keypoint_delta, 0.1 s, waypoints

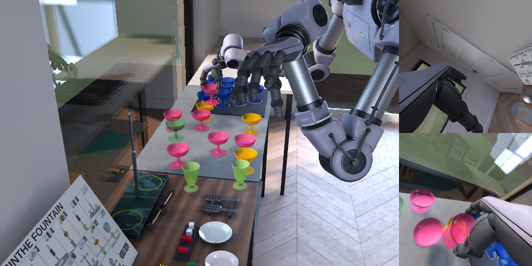R 43 603 1656, 0 100 0, -64 0 77, 64, tips 15 9 124, 24 87 125, 5 88 125, -12 42 56, -28 40 52. L 104 286 697, -12 81 -57, 70 48 54, 96, tips 15 12 123, 26 -105 124, 5 -106 125, -16 -106 122, -40 -102 103. Base. Camera 762, -1 44 90, 100 1 0

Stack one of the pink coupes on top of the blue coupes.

R526497580496501514509501487t501514499i499491500m500492499r500500500l500500500 L499500501500501500501501500 B500500500
